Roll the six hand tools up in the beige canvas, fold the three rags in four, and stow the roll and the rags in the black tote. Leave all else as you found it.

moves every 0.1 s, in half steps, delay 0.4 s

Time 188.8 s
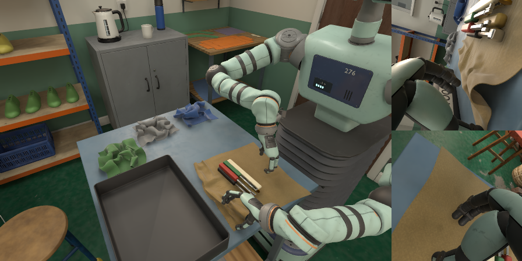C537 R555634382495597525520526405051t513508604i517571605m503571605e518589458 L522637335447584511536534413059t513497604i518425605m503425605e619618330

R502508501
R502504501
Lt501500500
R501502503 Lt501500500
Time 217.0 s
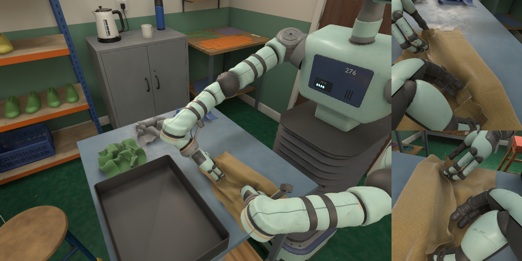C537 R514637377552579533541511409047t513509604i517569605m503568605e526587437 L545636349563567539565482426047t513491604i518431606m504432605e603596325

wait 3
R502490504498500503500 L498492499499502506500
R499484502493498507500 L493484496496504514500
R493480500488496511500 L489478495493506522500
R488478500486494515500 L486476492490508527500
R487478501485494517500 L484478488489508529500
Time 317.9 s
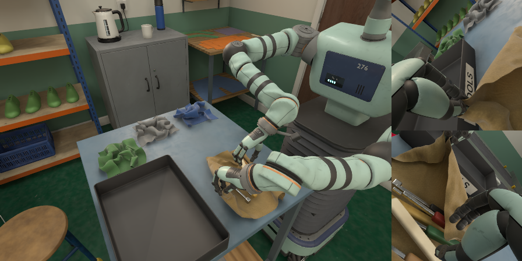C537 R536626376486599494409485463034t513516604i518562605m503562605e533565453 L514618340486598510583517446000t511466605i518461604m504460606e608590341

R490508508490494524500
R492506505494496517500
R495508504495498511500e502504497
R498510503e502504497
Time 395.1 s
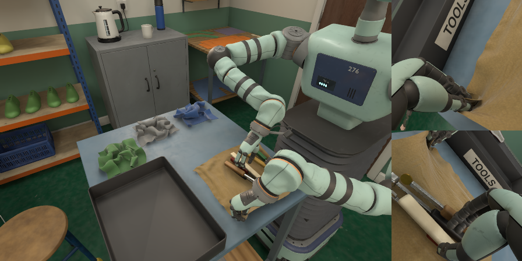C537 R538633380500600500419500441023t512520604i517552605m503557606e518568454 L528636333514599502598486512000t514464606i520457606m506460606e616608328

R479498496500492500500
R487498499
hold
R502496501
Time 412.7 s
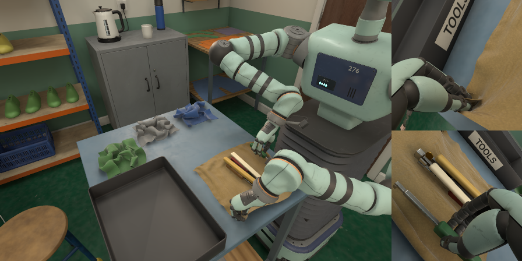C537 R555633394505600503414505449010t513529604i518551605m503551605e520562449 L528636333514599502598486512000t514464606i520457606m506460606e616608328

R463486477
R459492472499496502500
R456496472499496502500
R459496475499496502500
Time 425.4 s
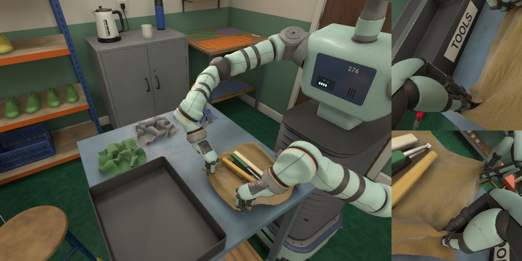C537 R508632373502600501553500415000t512531605i517541605m503540604e520580456 L531628335502600500600498508000t514464606i520457606m506460606e621609326

R530474528485500524500t503528487i497482490m500493496 L536472530501514522500
R533480530484500525500 L537478531502514520500
R536484532484500525500 L539484532503514518500
R539488532483498527500 L542490531503514518500
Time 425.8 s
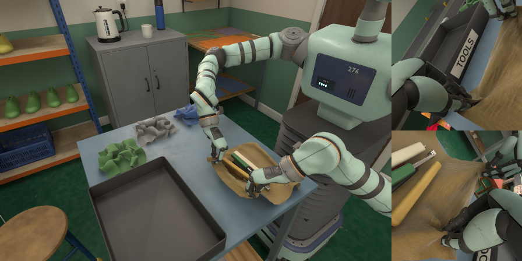C537 R513625378484598490553500415000t512531605i518541605m504540605e517574470 L536620341485599500599515499000t514464606i520457606m506460606e628613324

R537494531484498525500 L542496531503512518500
R536498530485500524500 L539502532502512515500
R533506526485500524500t503525489i497482491m502495497 L539512529502512515500
R532512525485500524500t502518493i498487494m502497499 L538520526505512515500
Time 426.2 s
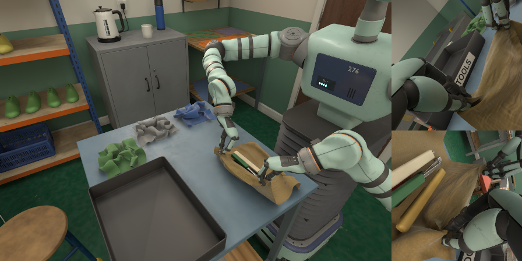C537 R519621384465591479553500415000t512532605i518541605m502539604e516571483 L544616348470595504595530489000t514464606i520457606m506460606e638617324

R532514525486500522500t502514495i498489495m501498499 L536526525503512514500e558526532
R531514522487500520500 L535528524503510514500
R526520519488500519500 L531532522504510512500
R521522516489500517500 L526538519502508508500
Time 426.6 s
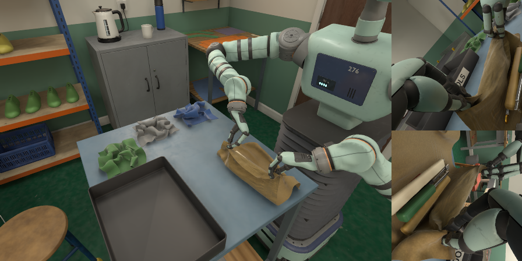C537 R526621390449580468553500415000t512532605i518541605m503540604e519576492 L552618354459591509589542481000t514464606i520457606m506460606e651622327

R520524513490500515500 L521540516503508507500
R517524511493500515500 L517540511503508507500
R514522508495500511500 L515534510501506506500
R512516507495500508500 L514528508501504503500
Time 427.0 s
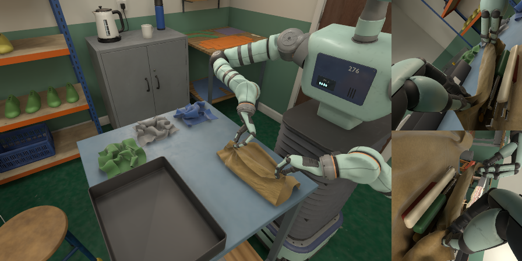C537 R532625394438568461553500415000t512531605i514542605m503540604e524587499 L559625359451586514583551476000t514464606i520457606m506460606e664627334

R510512506496500507500 L510520506501504503500
R506508506 L507512504
R503502502499500502500 L503506502
hold
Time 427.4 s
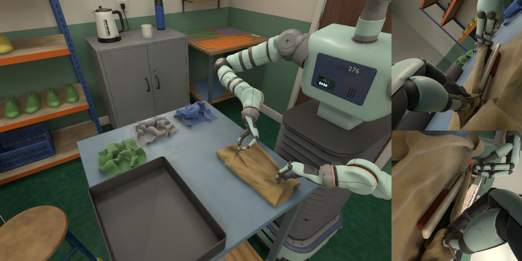C537 R535630396432560458553500415000t512531605i514542605m503540604e529596502 L562634362448584518579555472000t514464606i520457606m506460606e672628337

hold
L502496501
hold
hold
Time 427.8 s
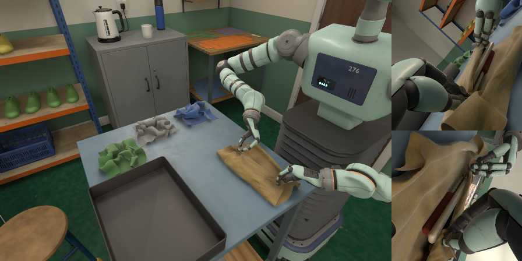C537 R536632396431557457553500415000t512531605i514542605m503540604e532599504 L563637363448583519578556472000t514464606i520457606m506460606e675627337

R500498500
hold
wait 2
Rt502512496i502490496m500500499 Lt500478491i496514494m498507496
Rt501501499i503501500m500509501 Lt499494497i498502498m498496499
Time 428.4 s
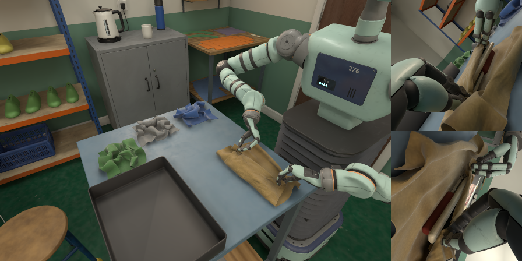C537 R536632396431557457553500415000t512531605i514542605m503540604e532599504 L563637363448583519578556471000t514464606i520457606m506460606e674627337

Rt501489499i503518501m500519501 Lt498512499i497487500m499483500
Rt500484500i501519501m500521501 Lt498519499i498483500m499480500
Rt500485500i501517499 Lt499521499i499482499m499484500
Rt500492500i500508499 Lt500512499i499491499m500491499
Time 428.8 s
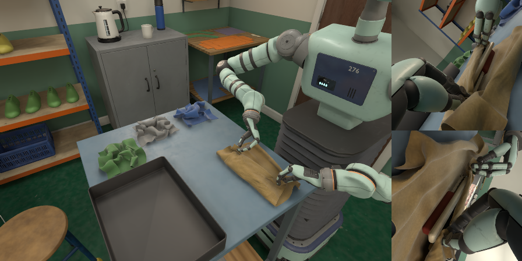C537 R536632396431557457553500415000t512531605i515542605m503540604e532599504 L563637363448583519578556472000t515464606i520457606m505460606e674627337

Lt500504500m500496500
hold
hold
hold
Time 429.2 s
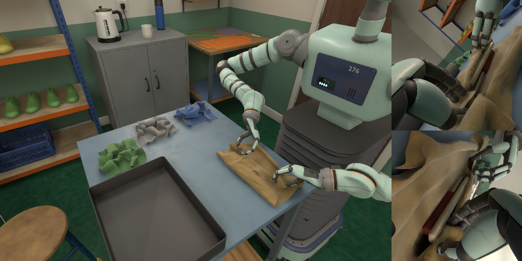C537 R536632396431557457553500415030t512518605i518560606m503561605e532599504 L563637363448583519578556471025t513479605i518441606m503442605e674627337

hold
hold
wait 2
R502494501 L504492500
R505486503 L508486498
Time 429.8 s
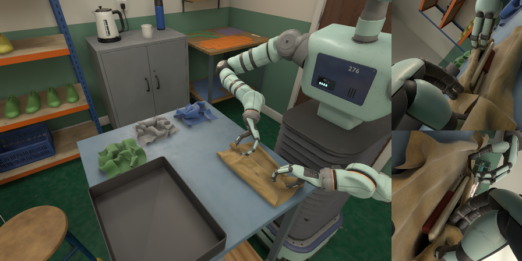C537 R536632396431557457553500415036t513515605i518563605m503563605e532599504 L563637363448583519578556471032t513483605i517438605m503438605e674627337

R507480504 L511480497
R508476505501500498500 L514474497
R508478505503502492500 L513476501499500497500
R508482503504506486500 L508482505499498494500
R506486501507508481500 L506488509496496491500
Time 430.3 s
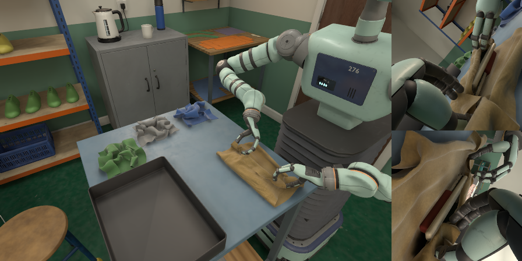C537 R536630397431557457553500415036t513515605i518563605m503563605e531599504 L564635362448583519578556472032t513483605i517438605m503438605e675627337

R507488500509510475500 L504490512496496488500
R506488499509512470500 L504490512497494486500
R506490499510512469500 L504490512497494486500
R506490501510512469500 L505490515495496485500
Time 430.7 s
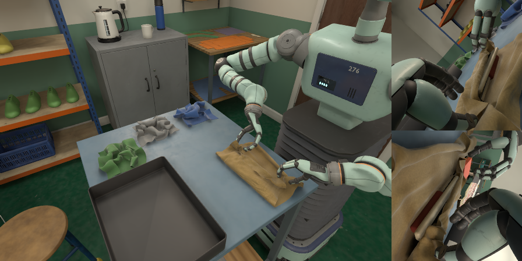C537 R538627397435565461550498413036t513515605i518563605m503564605e529595502 L567631363451586517581552472032t513483605i517438605m503438605e675626336

R506490501510512469500 L505490515495496485500
R504488500510512469500 L503490514495494485500e466508502
R506488499512512470500 L503488514495494485500
R506490499512512470500 L505488515497494486500
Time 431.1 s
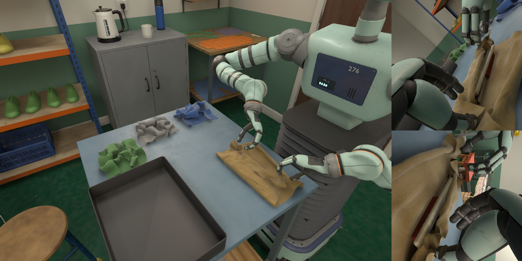C537 R539626398447580471542494409036t513515605i518563605m503564605e526592499 L567629365459590513586543474032t513483605i517438605m503438605e671627337

R504492500510512469500 L505490515497494486500
R506492501510512469500 L503492514496494483500
R508494503509514470500 L503492514495496485500
R514500504507520478500 L502494515497496486500
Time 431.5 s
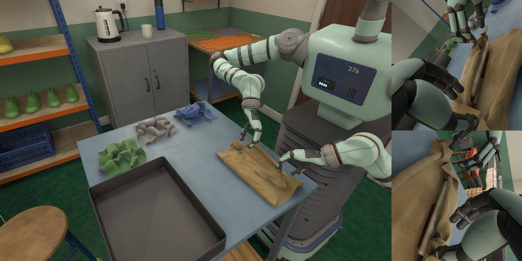C537 R541624398466592482531494405036t513515605i518563605m503564605e523588496 L568628368469595508592532476032t513483605i517438605m503438605e664629336

R525504506504528486500 L501500517499496487500
R531508510502532489500 L498502518497494489500
R533510511503534492500 L500504519497494489500
R532510509501534494500 L497504519499494490500
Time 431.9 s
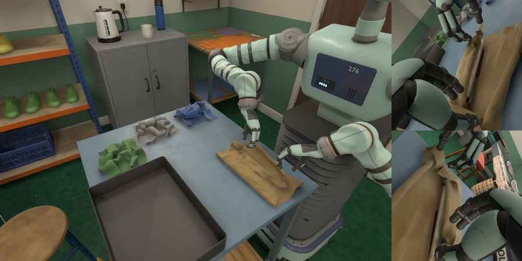C537 R542624398486599492519495402036t513515605i518563605m503564605e521584494 L569627371479598504596521480032t513483605i517438605m503438605e656629336

R532510509501534494500 L497504519499494490500
R531510510501534494500 L498504518497496489500
R531510510501534494500 L498504518497496489500
R528508508501530494500 L498502515498496492500
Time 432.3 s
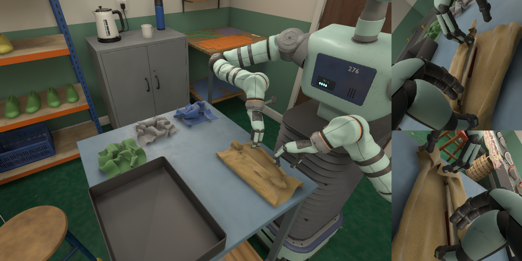C537 R549626400493600497495496400036t513515605i518563605m503564605e522588493 L569628375488599502598512484032t513483605i517438605m503438605e649629337

R525506506500526496500 L499502513500496493500
R518504504500520496500 L500500512499496494500
R514502504502512497500 L500498507499498497500
R510500504501506498500 L501498506
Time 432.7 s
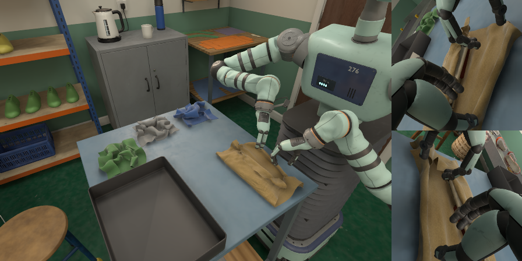C537 R556629402497600499469498405036t513515605i518563605m503564605e524595488 L568630378496600500599504487032t513483605i517438605m503438605e642629340

R504498500500504500500 L503500502501500498500
hold
hold
L500496500
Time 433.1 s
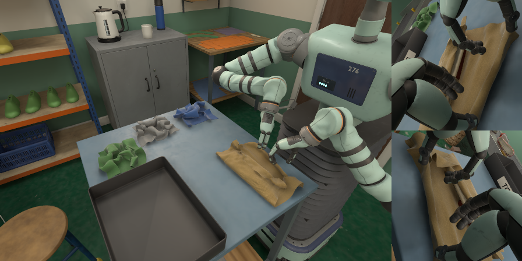C537 R559630403500600500457500410036t513515605i518563605m503564605e526599484 L568630380499600500599501489032t513483605i517438605m503438605e639630342

R502502501 L500500500
R502510501 L502510501
R502520501 L502520501
R502528501 L500528500
R502528501 L500528500
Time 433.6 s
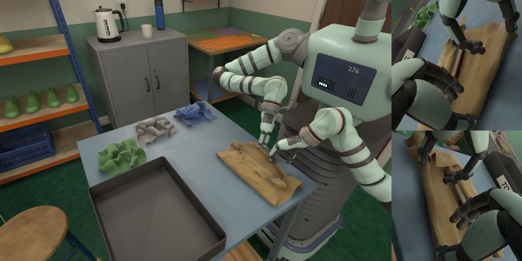C537 R559630403500600500456500410036t513515605i518563605m503564605e526599484 L568630380500600500599500489032t513483605i517438605m503438605e639630342

R500520500 L503522499
R501512498 L503512499
R503504499
hold
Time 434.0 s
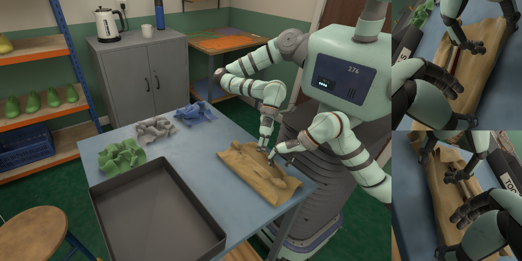C537 R559635403500600500456500410036t513515605i518563605m503564605e528602486 L568635380500600500599500489032t513483605i517438605m503438605e642631342

hold
Rt500504500i500497500m500497500 Lt500495500i500501501m500503500
Rt500506500i500495500m500495500 Lt500493500i500504501m500505500
Rt500506500i500495500m500495500 Lt500493500m500505500
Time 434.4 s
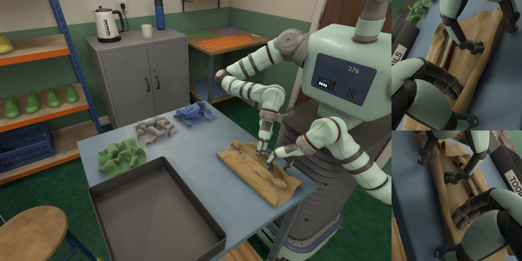C537 R559639403500600500456500410036t513515605i518563605m503564605e529604487 L568639380500600500599500489032t513483605i517438605m503438605e644631342

Rt500505500i500495500m500495500 Lt500494500i500507500m500505500
Rt500505500i500495500m500495500 Lt500495500i500507500m500505500
Rt500505500i500495500m500495500 Lt500495500i500507500m500505500
Rt500504500i500495500m500495500 Lt500495500i500507500m500505500
Rt500505500i500495500m500495500 Lt500495500i500507500m500505500
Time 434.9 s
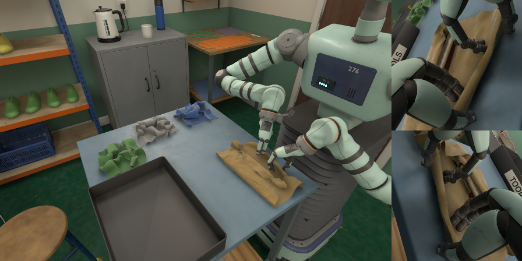C537 R559639403500600500456500410025t513521605i518558605m503559605e529604487 L568639380500600500599500489022t513477605i517442606m503443605e644631342

Rt500505500i500494500m500495500 Lt500494500i500508499m500505500
Rt500505500i500494500m500495500 Lt500494500i500508499m500505500
Rt500505500i500494500m500495500 Lt500494500i500507499m500505500
Rt500505500i500494500m500494500 Lt500493499i500506498m500505500
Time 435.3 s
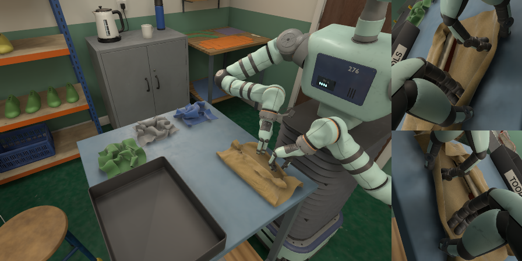C537 R559639403500600500456500410015t513526605i518553605m503553605e529604487 L568639380500600500599500489010t513471605i517449606m503448605e644631342

Rt500505500i500493499m500494500 Lt500492499i500506498m500506500
Rt500506500i500493498m500494500 Lt500495499i500502499m500506500
Rt500508499m500494499 Lt501491497i499506498m500502498
Rt500510497i499493498m501496498 Lt502478492i498514494m501507496
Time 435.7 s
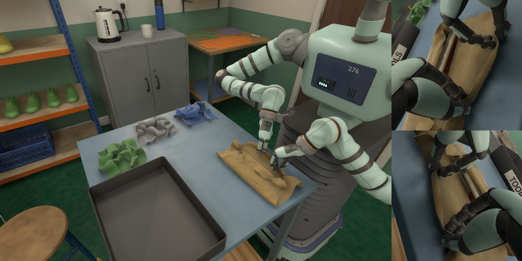C537 R559639403500600500456500410003t513531605i518546606m503547606e529604487 L568639380500600500599500489000t513467606i518456606m503455605e644631342

Rt501521492i498486494m501492496 Lt503469486i497520490m501510494
Rt503532486i497479489m502488493 Lt503467484i496522489m501511494
Rt503534484i497477488m501487493
Li496522489
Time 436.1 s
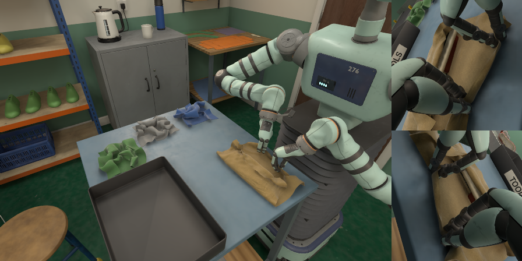C537 R559639403500600500456500410000t513532606i518543606m503542607e529604487 L568639380500600500599500489000t513465606i518456606m503458606e644631342

Rm502488493
hold
hold
hold
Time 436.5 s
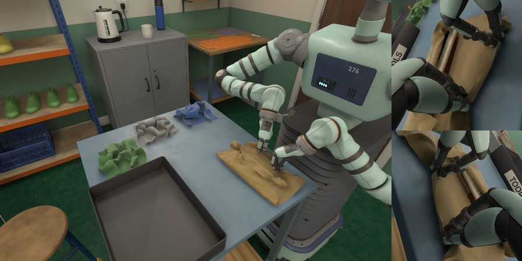C537 R559639403500600500456500410000t513534606i518544606m502542606e529604487 L568639380500600500599500489000t513464605i519456606m503459606e644631342

hold
hold
R500492500 L500492500
R497484498501500498500 L498486499
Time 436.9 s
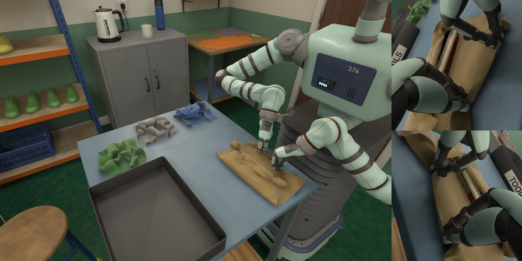C537 R559639403500600500456500410000t513534606i519543606m503542607e529604487 L568639380500600500599500489000t513464605i519456606m503459605e644631342

R493476496502500497500 L497480498501500498500t504469485
R492468495502500497500 L495476497502500497500
R488462493502500497500 L492470495503500495500
R485460490503500495500 L490468494503500495500
